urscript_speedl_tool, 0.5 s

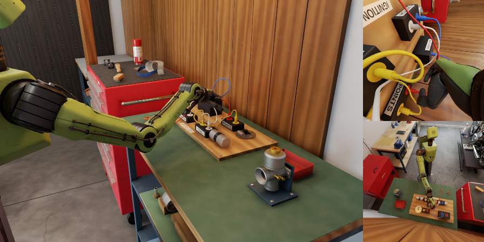R 170 422 1167, 83 55 6, -7 0 100, 11, tips 17 29 107, 18 65 108, 6 43 74, -10 40 66. Base. Camera 518, -1 38 93, 100 3 0

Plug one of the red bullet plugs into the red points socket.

speedl(in_tool([-0.057, -0.136, -0.074, 0.21, 0.20, 0.12]), a=5)
rq_move(226)
set_thumb([0.000, 0.000, 0.000])
set_index([0.000, 0.000, 0.000])
set_middle([0.000, 0.000, 0.000])
set_ring([0.000, 0.000, 0.000])
set_base([0.000, 0.000, 0.000])
